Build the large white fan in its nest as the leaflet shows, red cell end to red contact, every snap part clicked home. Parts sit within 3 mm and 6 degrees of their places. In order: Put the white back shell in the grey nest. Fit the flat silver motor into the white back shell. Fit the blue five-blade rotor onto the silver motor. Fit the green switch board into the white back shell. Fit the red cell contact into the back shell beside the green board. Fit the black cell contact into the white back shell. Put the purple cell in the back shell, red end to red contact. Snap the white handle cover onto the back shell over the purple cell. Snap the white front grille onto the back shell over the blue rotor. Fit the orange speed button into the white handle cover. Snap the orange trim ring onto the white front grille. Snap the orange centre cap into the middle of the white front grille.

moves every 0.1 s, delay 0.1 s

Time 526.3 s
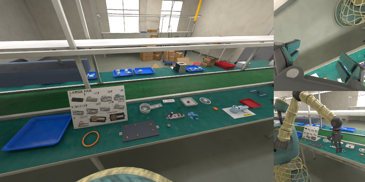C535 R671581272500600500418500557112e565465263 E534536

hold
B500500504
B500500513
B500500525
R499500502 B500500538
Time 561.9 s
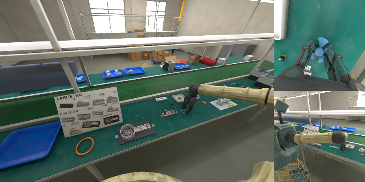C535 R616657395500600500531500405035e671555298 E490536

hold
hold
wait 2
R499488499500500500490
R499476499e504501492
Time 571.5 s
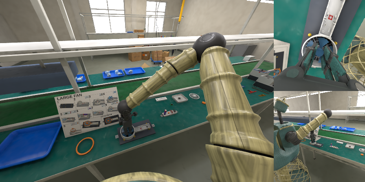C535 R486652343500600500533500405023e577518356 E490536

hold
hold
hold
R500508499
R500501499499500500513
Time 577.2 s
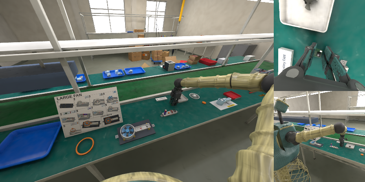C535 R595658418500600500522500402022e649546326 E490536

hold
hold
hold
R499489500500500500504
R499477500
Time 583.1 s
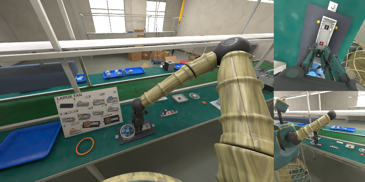C535 R505654348500600500531500405022e599522351 E490536

hold
R500489499
R501476500500500500524
R507464504e521484482
R516461509e532487477
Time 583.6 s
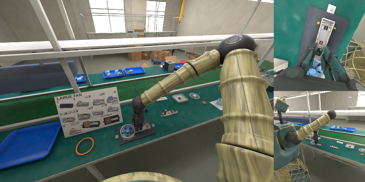C535 R506647348500600500531500405034e604517346 E490536

R530473518e541496475
R541488524e546506476
R546496527e547512477
R547499527e542515478
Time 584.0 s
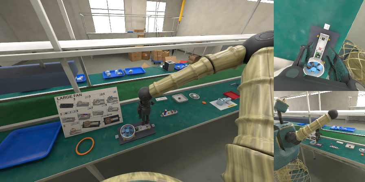C535 R520637356499600500531500405046e624518335 E490536

R547500528e540515477
R548500528e537516477
R548500527e534516477
R547500527e531516478
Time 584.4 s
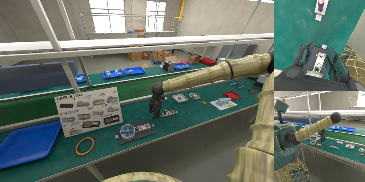C535 R541637368499600500531500405046e641526325 E490536

R547500528e528516479
R547500528e525516480
R548500527e522515481
R547502527e519514483
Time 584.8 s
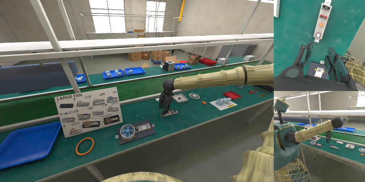C535 R561637380499600499531500405046e653533315 E490536

R542510525e514514489
R535519521e509515496
R521524513e503512502
R507523504e499509506
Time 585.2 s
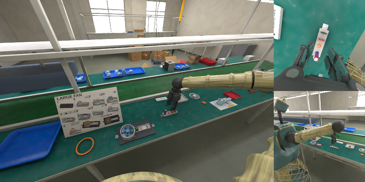C535 R578642390499600499531500405046e658539312 E490536

R500513501
R499504500
hold
hold
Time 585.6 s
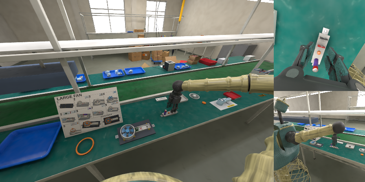C535 R579647390500600500531500405046e657541314 E490536

hold
hold
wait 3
R499505497500500500494
R499511496
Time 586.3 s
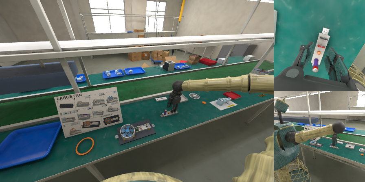C535 R579648390500600500531500405046e657541314 E490536

R499513497
R499511498
R499508499
hold
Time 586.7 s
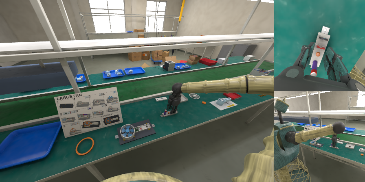C535 R579653389500600500531500405040e657542315 E490536

R500500500
R500499500500500500481
hold
hold
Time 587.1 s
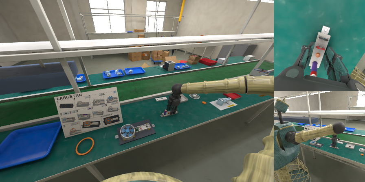C535 R579653389500600500531500405030e656542315 E490536

R500500499
hold
hold
R499500500
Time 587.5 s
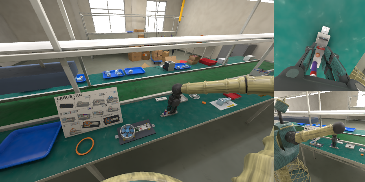C535 R579653389500600500531500405026e657542315 E490536

hold
hold
R500494500
R500487500
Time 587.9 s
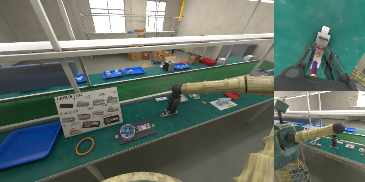C535 R579653389500600500531500405026e657541315 E490536

R499475499e504496492
R497466498e504492490
R486462492e500488493
R473466485
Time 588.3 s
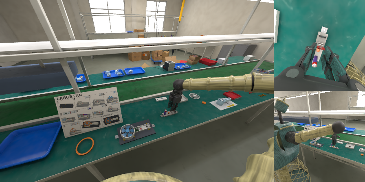C535 R576639388499600500531500405026e658538311 E490536

R462480479
R455493476e480482516
R453500474e478484519
R453501473e475486521
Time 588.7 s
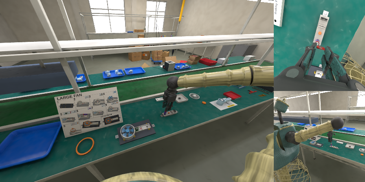C535 R558634378500600500531500405026e650530317 E490536

R452500473e472485522
R452500474e470483522
R452501474e467484523
R453500473e465485523
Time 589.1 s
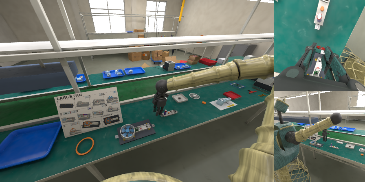C535 R538634366501600500531500405026e637522327 E490536

R453500473e462485523
R452501474e459486523
R452502474e456488523
R454506475e455490523
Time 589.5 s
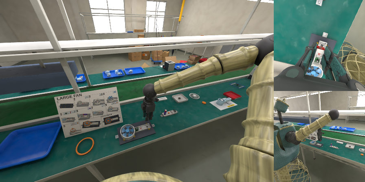C535 R517634355501600500531500405026e618515337 E490536

R464520480e458500524
R476532487e465510524
R488533494e478515520
R496526498e489513513
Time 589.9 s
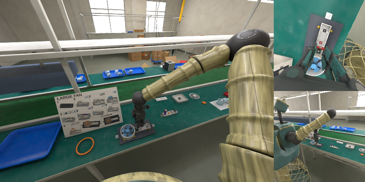C535 R506646348501600500531500405026e602517346 E490536

R500514499
R500504500
hold
hold
hold
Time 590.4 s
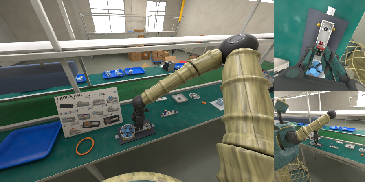C535 R506649349500600500531500405026e601519348 E490536

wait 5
R499501499
R498503499
R498505499
R498505499
R499504500
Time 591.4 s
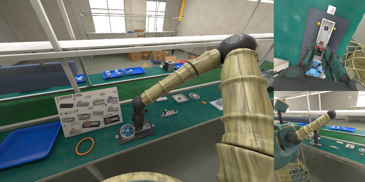C535 R505651348500600500531500405026e600519349 E490536

R500500500
hold
hold
hold
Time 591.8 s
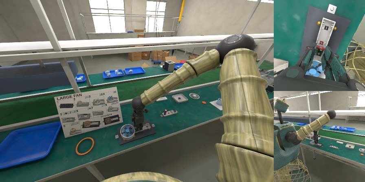C535 R505651348500600500531500405026e600519349 E490536

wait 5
R500501500
R501501500
hold
hold
R499500500
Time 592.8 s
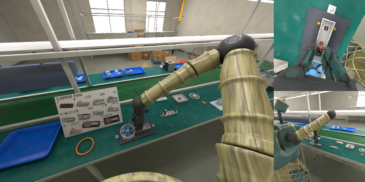C535 R505651348500600500531500405026e600519349 E490536

R498499499
hold
R499500499
R498500500
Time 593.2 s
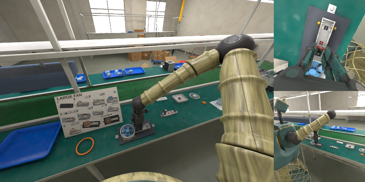C535 R505651348500600500531500405026e599519349 E490536

R499500500
hold
hold
R500500500
hold
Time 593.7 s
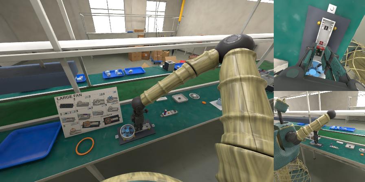C535 R505651348500600500531500405026e599519349 E490536

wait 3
R500500500
hold
hold
R500502500
R500504500
R500505499
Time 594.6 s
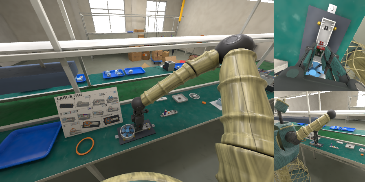C535 R505652348500600500531500405026e599520350 E490536

R500505499
R500504500
hold
hold
R500500500
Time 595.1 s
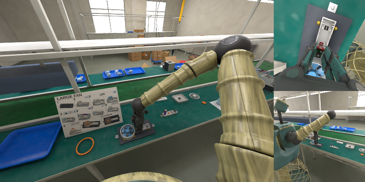C535 R505653348500600500531500405026e598520350 E490536

hold
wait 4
R499500500500500500510
R499500500500500500508
hold
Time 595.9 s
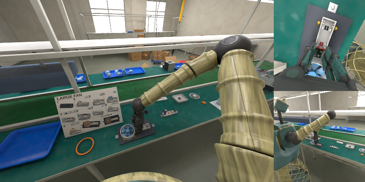C535 R505653348500600500531500405034e598520350 E490536

hold
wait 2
R500489499
R501477500500500500512
R507466503e520484482
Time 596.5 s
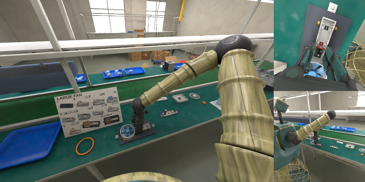C535 R505650348500600500531500405034e600517347 E490536

R515462508e531487477
R529473516e540495476
R540487522e545505477
R545496525e546512478
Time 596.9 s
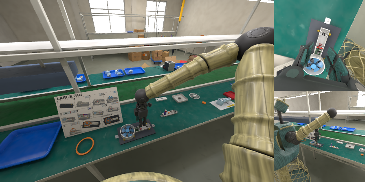C535 R515637353499600500531500405046e617515338 E490536

R546500525e543514478
R546501525e540515478
R546500525e538515477
R546500525e535515477
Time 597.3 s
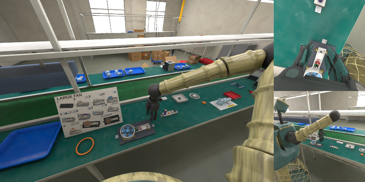C535 R535637364499600499531500405046e636522327 E490536

R547500525e531516478
R547500525e529516478
R547500525e527516479
R546501525e523516481
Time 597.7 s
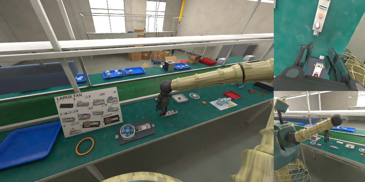C535 R555637375499600499531500405046e650529317 E490536

R546500525e521516482
R546500525e519516483
R546502525e515514486
R539512522501500498500e511514492
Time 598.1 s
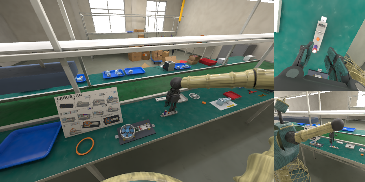C535 R575637385499600499531500405046e659536309 E490536

R531523517
R518526510
R506522503
R500512500
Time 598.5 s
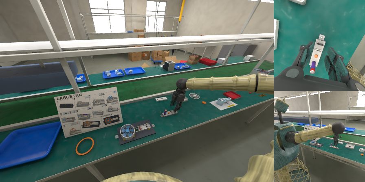C535 R586646391500600499531500405046e660541310 E490536

hold
hold
hold
R499500500
hold
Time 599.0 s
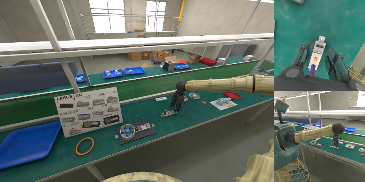C535 R587648391500600500531500405046e660541310 E490536

hold
hold
R499505500500500500494
R499510500
R499512500500499500500
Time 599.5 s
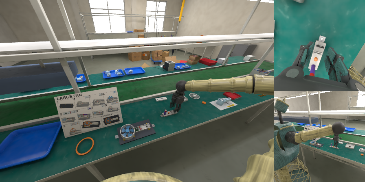C535 R586650392500600500531500405040e659541312 E490536

R499510499
R500506499
R499503500
hold
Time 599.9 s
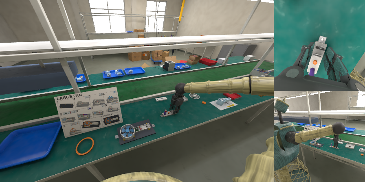C535 R586654391500600500532500405040e658542313 E490536

hold
R500499500500500500481
hold
hold
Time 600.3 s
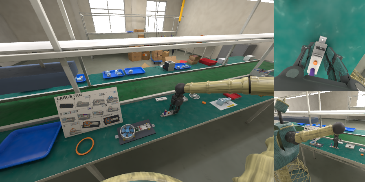C535 R586654392500600500532500405029e658542313 E490536

hold
hold
hold
R499493499e503502497
R499485499
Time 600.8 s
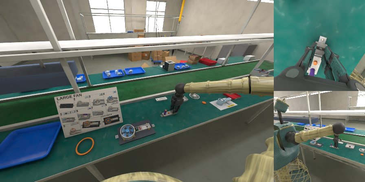C535 R586654391500600500532500405026e659542312 E490536

R500474499
R497466498
R486463492e501489492
R473467484e497487497
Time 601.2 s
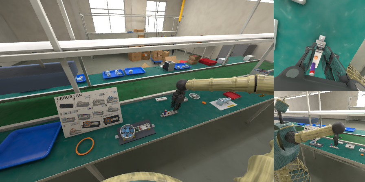C535 R585642391500600500532500405026e660539308 E490536

R462480477e490484505
R455493473e485483512
R453499472e482484516
R452500472e480484518
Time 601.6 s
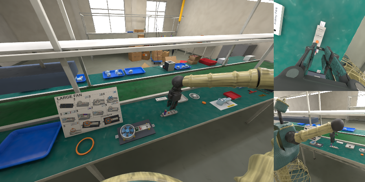C535 R568634381501600500532500405026e654531313 E490536

R453501472499501501500e477484520
R452501472e474483521
R452500472e471483522
R452501471e467483523
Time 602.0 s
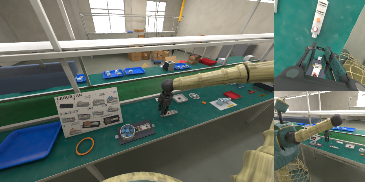C535 R548634369501600500531500405026e642523322 E490536

R453502472e465484523
R454506473500500501500e463487525
R463520478e465496527
R474532485e470506527
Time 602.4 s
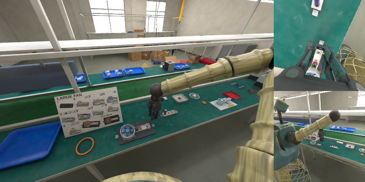C535 R528636357501600500531500405026e626517333 E490536

R487534493
R496526498
R500514500
hold
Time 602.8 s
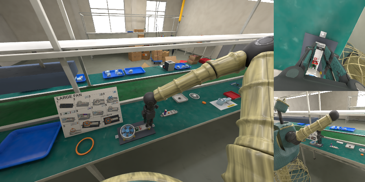C535 R523649354500600500531500405026e619521340 E490536

hold
hold
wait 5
R499501500
R498503499
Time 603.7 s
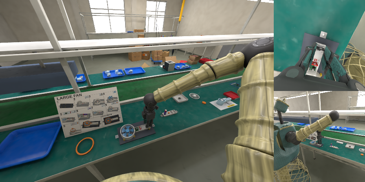C535 R523649354500600500531500405026e619521340 E490536

R497505499
R498505499
R499504499
R499504500
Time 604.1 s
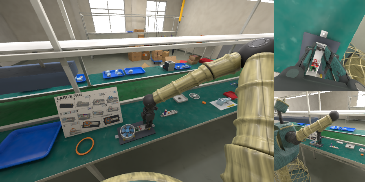C535 R523651354500600500531500405026e618522341 E490536

R500504500
R500504500
R500505500
R499504500
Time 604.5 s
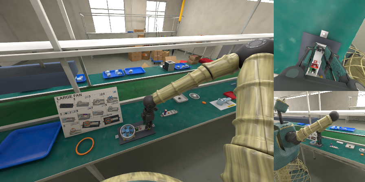C535 R523653354500600500531500405026e617522342 E490536

hold
R500500500
hold
hold
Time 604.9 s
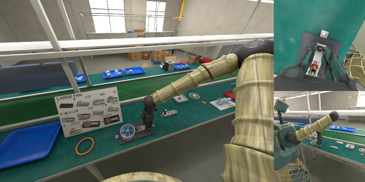C535 R523653354500600500531500405026e617522342 E490536

hold
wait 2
R499500499500500500510
R499500499500500500508
hold
